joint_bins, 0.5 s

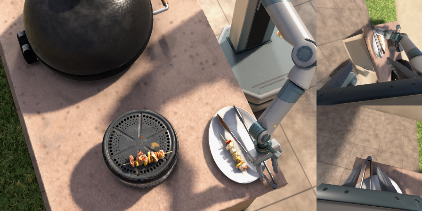R joints 91 -8 122 73 114 53 -88, 801 -438 78, 50 5 -87, 10 -99 0, 56. L joints 88 24 -83 70 -56 71 -150, 700 -19 312, -15 -69 -71, -15 -69 71, 128. Torso joints 865. Camera 1067 -931 2080, -34 8 -94, 36 93 -5

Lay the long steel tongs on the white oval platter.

165 109 122 180 116 149 116 235 128 128 128 128 128 128 128 255 128
